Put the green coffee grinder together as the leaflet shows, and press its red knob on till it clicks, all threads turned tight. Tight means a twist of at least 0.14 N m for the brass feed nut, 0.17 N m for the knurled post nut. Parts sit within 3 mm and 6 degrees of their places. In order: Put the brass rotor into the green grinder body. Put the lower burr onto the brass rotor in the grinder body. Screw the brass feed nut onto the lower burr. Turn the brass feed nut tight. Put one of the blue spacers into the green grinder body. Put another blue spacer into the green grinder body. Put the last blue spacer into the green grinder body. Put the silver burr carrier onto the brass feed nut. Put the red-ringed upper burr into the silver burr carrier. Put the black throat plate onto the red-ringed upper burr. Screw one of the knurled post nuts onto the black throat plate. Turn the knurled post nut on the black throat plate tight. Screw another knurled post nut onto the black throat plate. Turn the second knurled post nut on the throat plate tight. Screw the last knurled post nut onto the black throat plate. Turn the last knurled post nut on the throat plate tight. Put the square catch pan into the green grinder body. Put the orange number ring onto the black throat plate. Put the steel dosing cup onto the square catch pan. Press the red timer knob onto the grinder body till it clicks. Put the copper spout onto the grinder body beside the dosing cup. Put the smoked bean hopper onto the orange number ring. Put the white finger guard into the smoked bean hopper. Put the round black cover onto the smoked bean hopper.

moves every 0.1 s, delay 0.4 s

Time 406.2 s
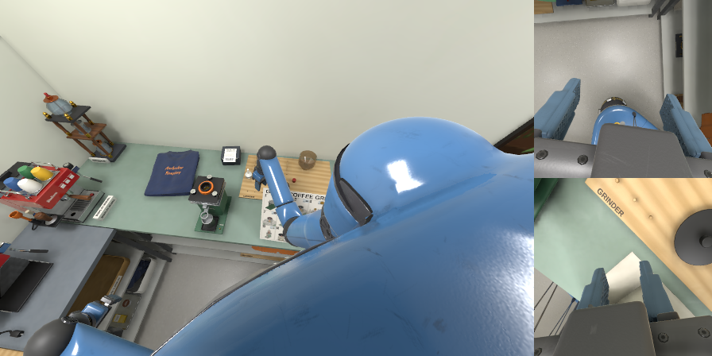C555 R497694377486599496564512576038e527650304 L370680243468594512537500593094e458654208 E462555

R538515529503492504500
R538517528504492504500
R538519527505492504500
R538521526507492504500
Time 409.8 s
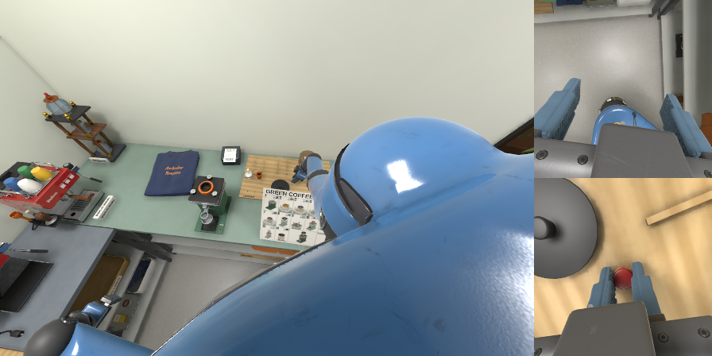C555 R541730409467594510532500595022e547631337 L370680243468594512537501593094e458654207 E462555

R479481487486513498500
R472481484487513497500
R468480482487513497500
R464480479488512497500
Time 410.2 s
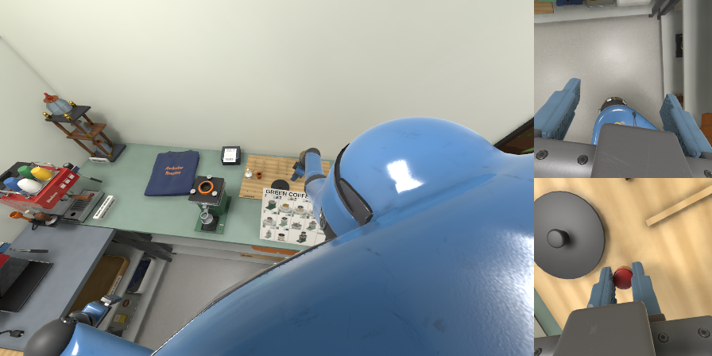C555 R538722407470595501544513589022e544634334 L370680243468594512537501593094e458654208 E462555

R461480476488513496500
R459481474488513496500
R458481472488512496500
R458482470489512496500
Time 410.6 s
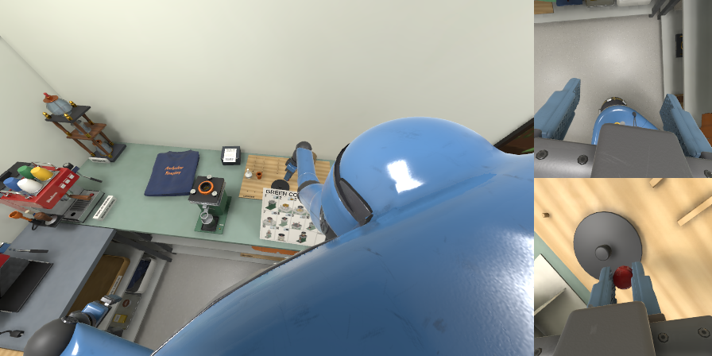C555 R526713400474596488561526575022e537638329 L370680242468594512537501593094e458654207 E462555

R458483470491511496500
R458485468491510497500
R459486467491509497500
R460489465493507498500
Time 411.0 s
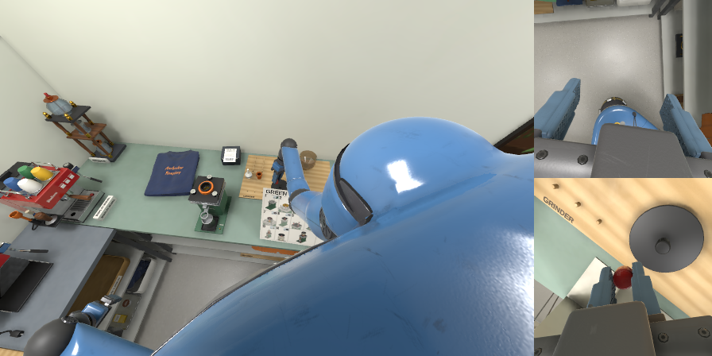C555 R508705388478594476576532556022e529642322 L370680243468594512537501593094e458654207 E462555

R461492463494505500500
R463498462495503502500
R465504460497500505500
R467511459502496508500
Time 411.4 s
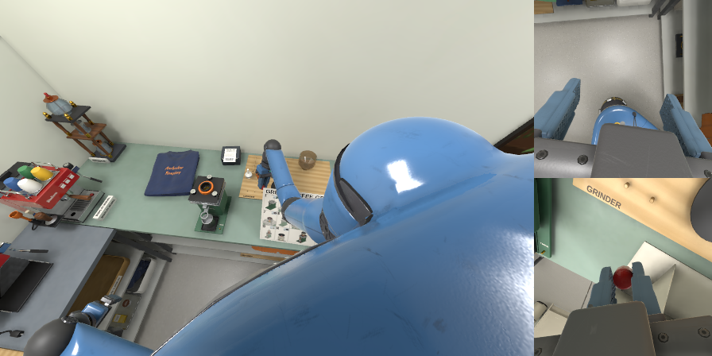C555 R489698373479592467585533540022e523645315 L370680243468594512537501593094e458654207 E462555

R470515462506492509500
R474517467509490509500
R477517472511489509500
R480515477513489507500
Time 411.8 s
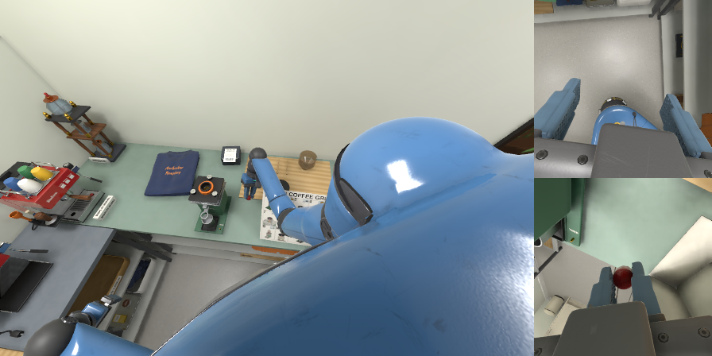C555 R473698356475590463585539536022e523649303 L370680242468594512537501593094e458654207 E462555

R482513481514489506500
R483512484514489504500
R483512485514489503500
R483511486514489503500
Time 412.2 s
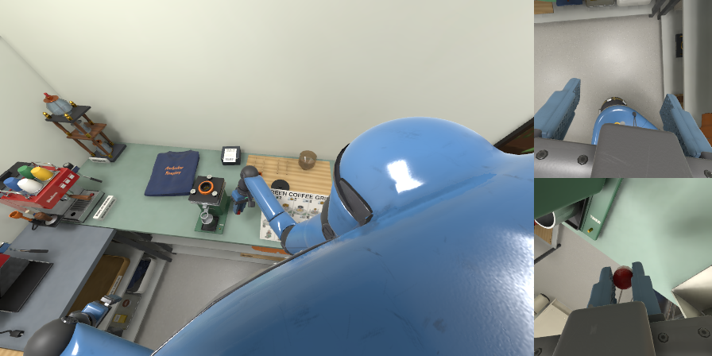C555 R462706342469591472572542555022e526653291 L370680243468594512537501593094e458654208 E462555

R483510488514489502500
R482511490515489501500
R481513493515489500500
R478515497514489499500
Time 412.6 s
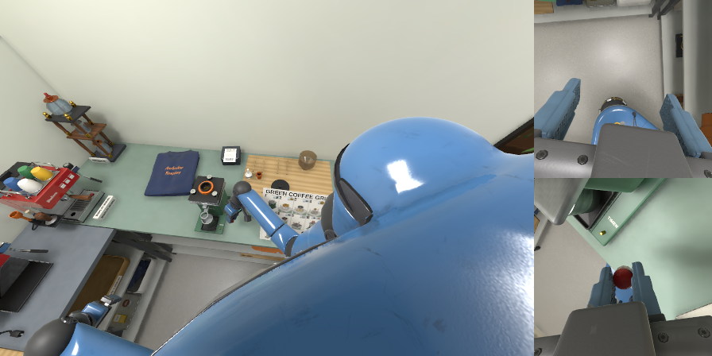C555 R454712334467593487559531574022e529654284 L370680243468594512537501593094e458654207 E462555

R477517500513491499500
R483513502510494499500
R490508503506496500500
R494504502503498500500
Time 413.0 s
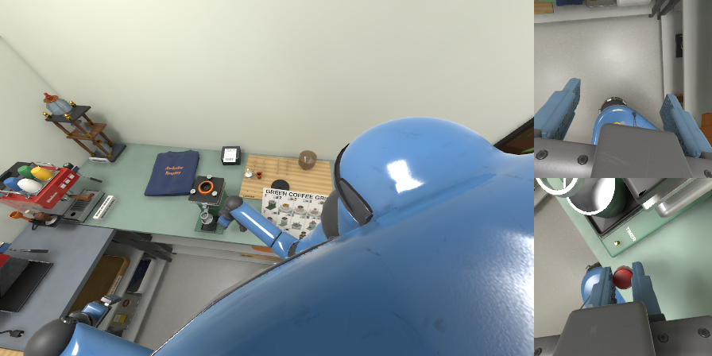C555 R446717330467594502544513589022e528654283 L370680243468594512537501593094e458654208 E462555

R497503501
R499502501501500500500
R500501500
hold
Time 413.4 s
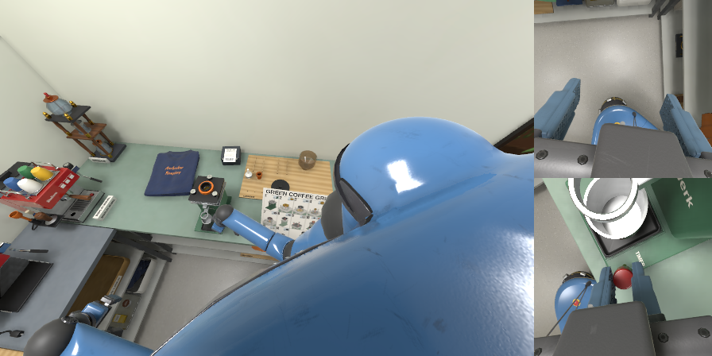C555 R439722331468594512536501593022e525653284 L371680243468594512537501593094e459654207 E462555

hold
R500500500
R500501500
R500502500
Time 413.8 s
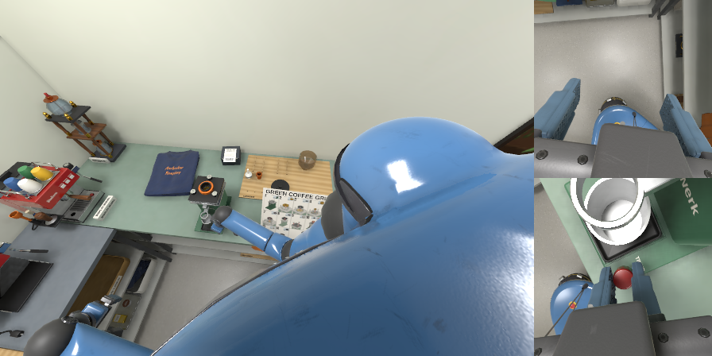C555 R438723331468594513536500593022e525653284 L370680243468594512537501593094e458654207 E462555

R500503500500499500500
R500504500
R500504500
R500504500
R500504500
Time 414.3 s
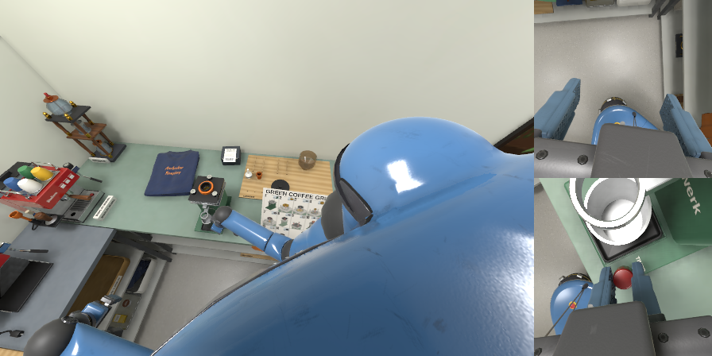C555 R438724331468594513536500593022e524653284 L370680243468594512537501593094e458654208 E462555

R500504500
R500504500
R500503500
hold
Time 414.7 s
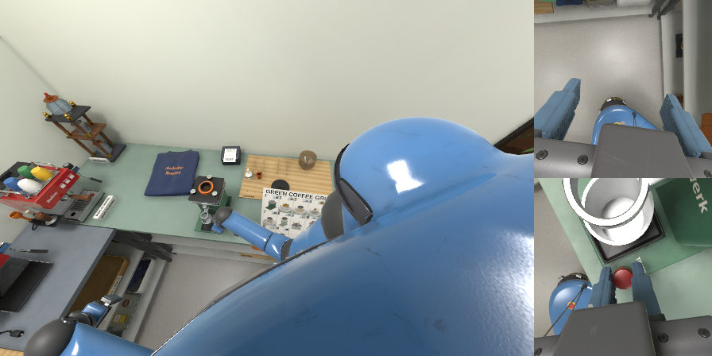C555 R438726331468594512535500594022e524653284 L370680243468594512537501593094e458654207 E462555

R500500500
hold
hold
R500503500
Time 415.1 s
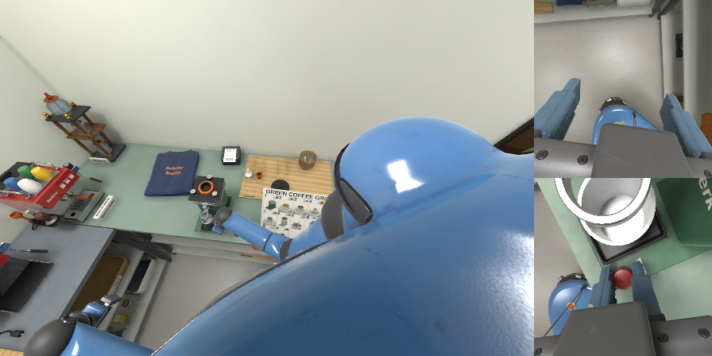C555 R438728331468594512535500594022e524653284 L370680243468594512537501593094e458654207 E462555

R500506500
R500507500
R501509500
R501512500
R500514500
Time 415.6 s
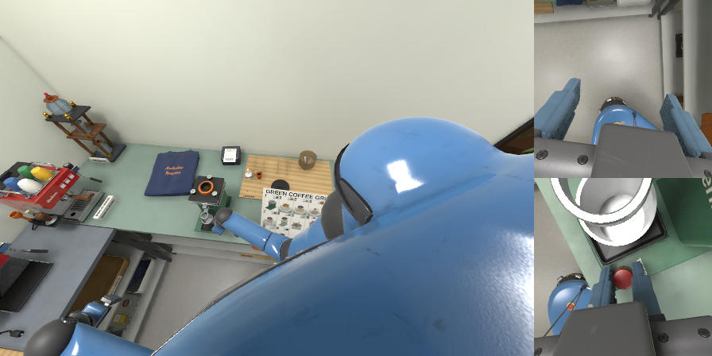C555 R438728332468594513535500594022e523653285 L370680243468594512537501593094e458654208 E462555

hold
hold
hold
R501509500
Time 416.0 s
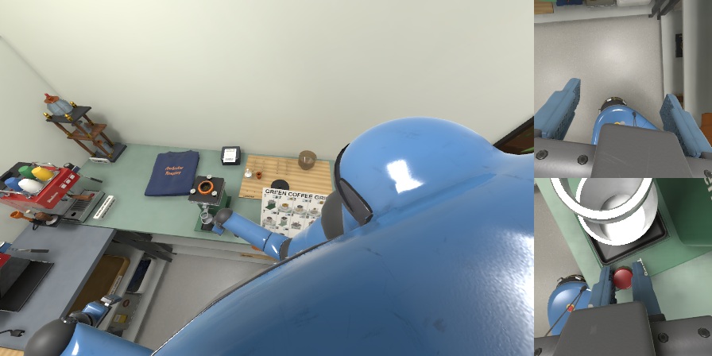C554 R437729333467593513535499594022e522653286 L370680243468594512537500593094e457654209 E462555

R501505500
R501501500
R500499500
R500498500
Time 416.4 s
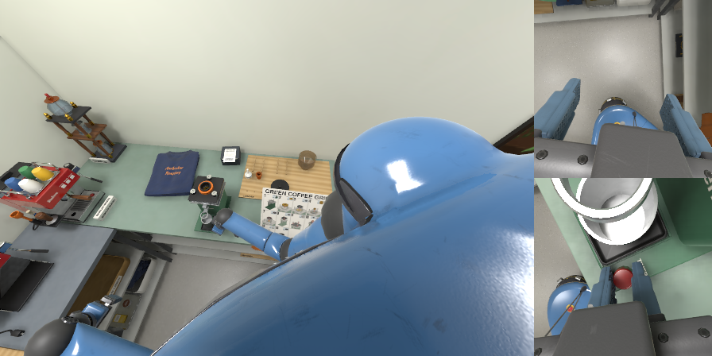C555 R437729332466593513535499594022e523653285 L370680243468594512537500593094e458654208 E462555

R500497500
hold
hold
R500500500
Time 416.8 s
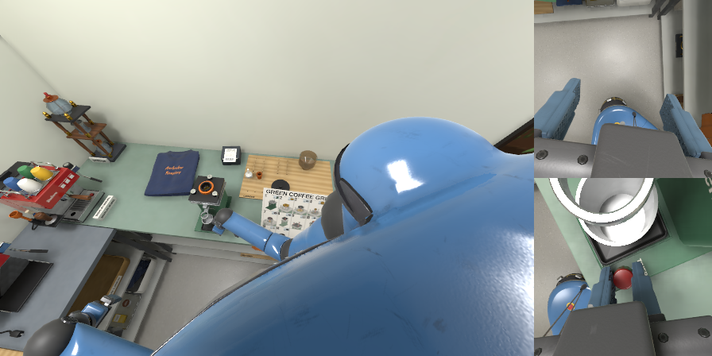C555 R438729331468594512535500594022e524653284 L371680242468594512537501593094e459654207 E462555

hold
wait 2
R500500500
hold
hold
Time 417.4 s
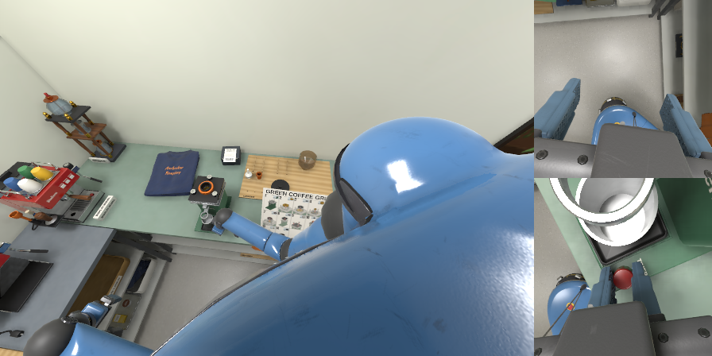C555 R438729332468594513535500594022e523653285 L370680243468594512537501593094e458654208 E462555

hold
R500500500500500500510
R500500500500500500509
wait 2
R501498500
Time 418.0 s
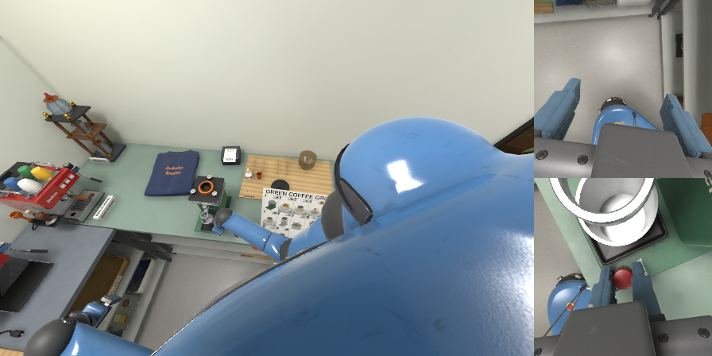C555 R438729331468594513535499594022e523653285 L370680243468594512537501593094e458654208 E462555

R505488498
R511478499500501499500
R519469506500501496500
R526464515500501494500
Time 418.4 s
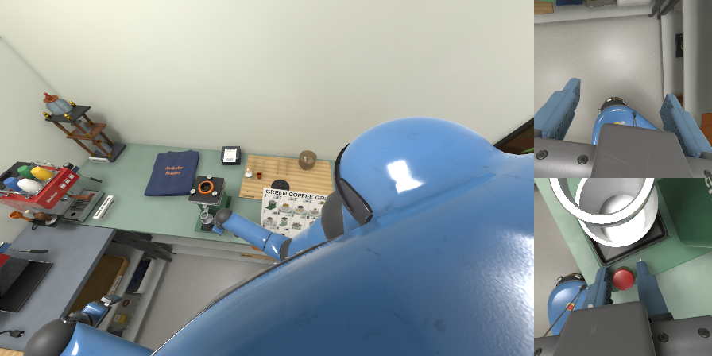C555 R438728331468594513535500594031e523653284 L370680243468594512537501593094e458654207 E462555

R528464525500501494500
R528468533500501493525
R524471540500501493500
R521475544499501493500
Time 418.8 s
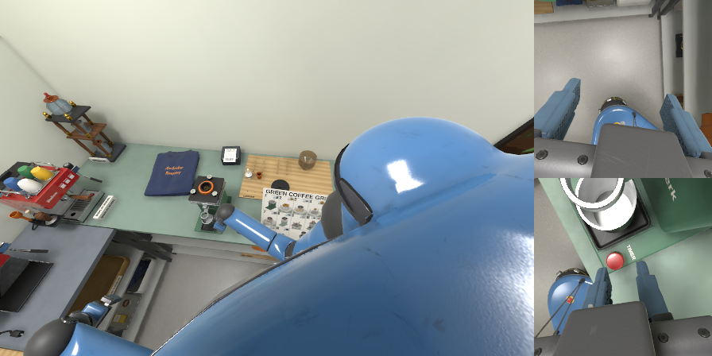C555 R446715334472595513536498593031e528654282 L370680243468594512537500593094e458654208 E462555

R520479547499501493500
R519482548499500494500
R520486549499500496500
R521491549499500498500
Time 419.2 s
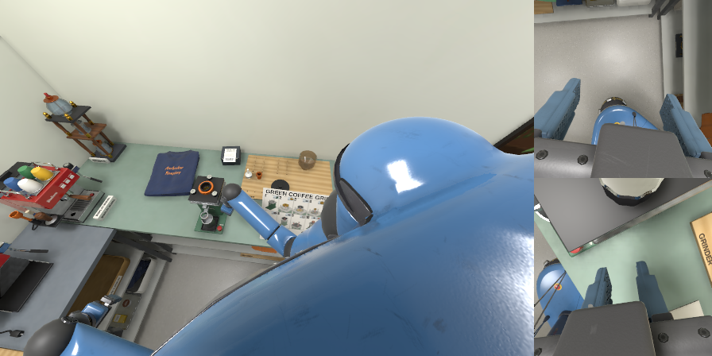C555 R456702351482597513537495593042e524653288 L370680243468594512537501593094e458654208 E462555

R522494548499499499500
R523496548
R524499548500499500500
R524501548499498501500
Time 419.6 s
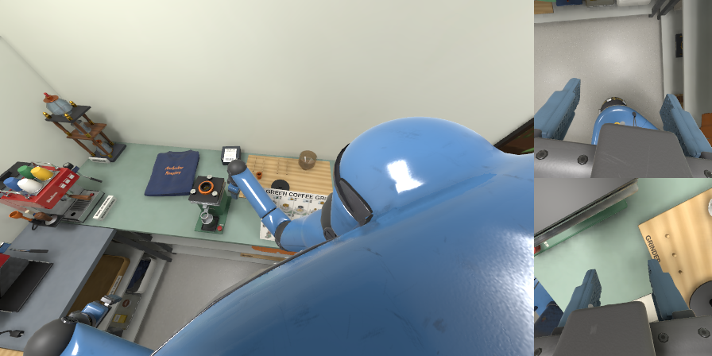C555 R465696372487599511537495593056e518649302 L370680243468594512537500593094e459654208 E462555

R524503548499498501500
R523506547499498501500
R522512543499498502500
R519516537499498502500
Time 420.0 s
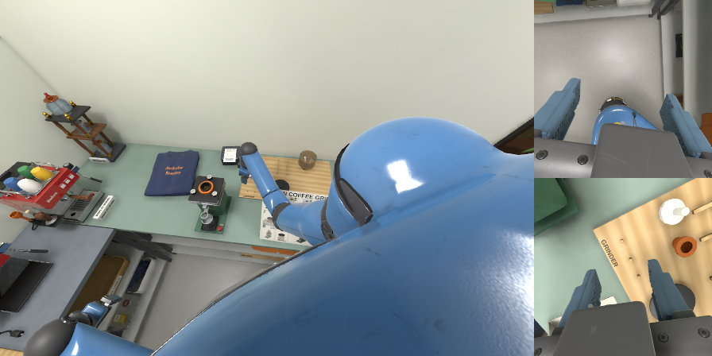C555 R476696394487599508535497594056e517643317 L370680243468594512537500593094e458654208 E462555

R512518523
R505516510500499500500
R500509502
hold
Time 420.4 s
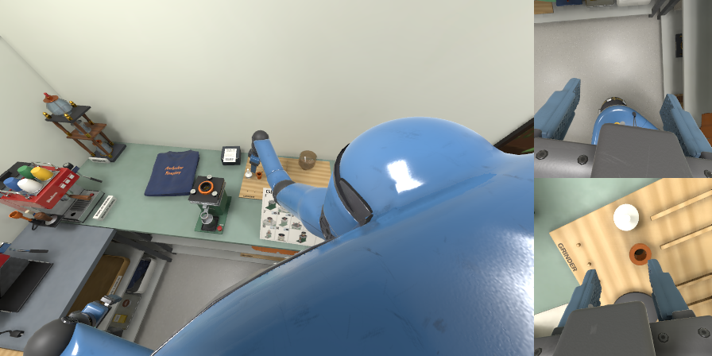C555 R485701413484599505531500595056e518632334 L370680242468594512537501593094e458654207 E462555

hold
R500500499
L500500500
R500506500e500507499 L500505500e500506500
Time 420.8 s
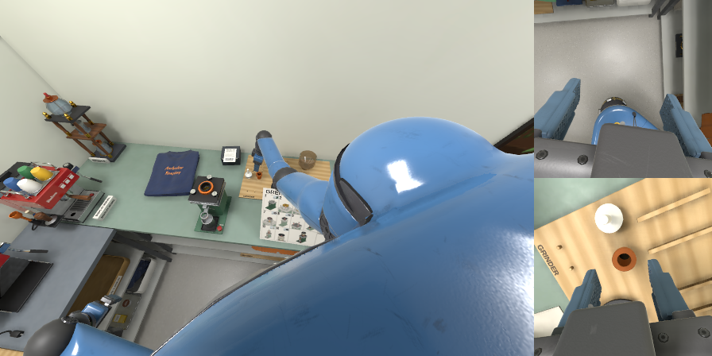C555 R486705416484599505531500595056e518628339 L370680243468594512537501593094e458654207 E462555

R500514500e500515499 L500514500e500514500
R500519500e500520499 L500519500e500520500
R500519500e500521499 L500519500e500521500
R500515500e500517499 L500515500e500516500
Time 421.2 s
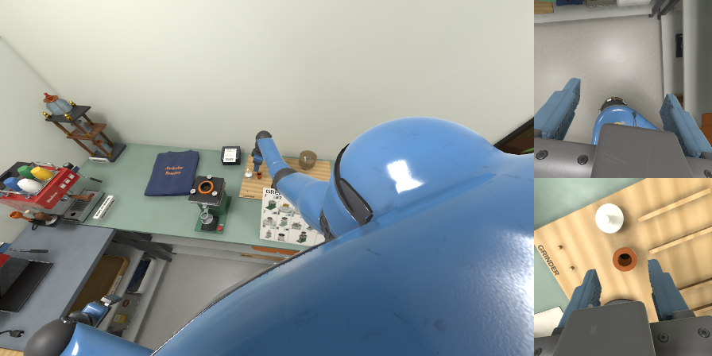C555 R486706416484599505531500595056e518628338 L370680243468594512537501593094e458654207 E462555

R500508500e500509499 L500507500e500508500
hold
L501500499
hold
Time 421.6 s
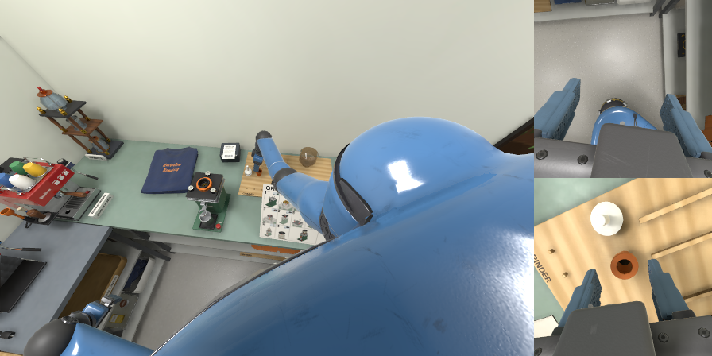C555 R487705416484599505531500595056e518628338 L371680242468594512537501593094e459654207 E462555

hold
R500507500
R500514500
R500516499
